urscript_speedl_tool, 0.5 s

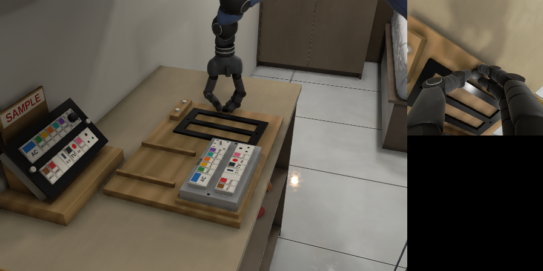R 64 652 1211, 2 100 0, 98 -2 18, 13, tips 0 -19 176, 15 16 178, -15 17 178. Base. Camera 697, -1 54 84, 100 1 0

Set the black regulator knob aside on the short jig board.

speedl(in_tool([-0.098, -0.113, -0.033, 0.00, 0.00, 0.00]), a=5)
rq_move(255)
set_thumb([0.000, 0.000, 0.000])
set_index([0.000, 0.000, 0.000])
set_middle([0.000, 0.000, 0.000])
set_base([0.000, 0.000, 0.000])
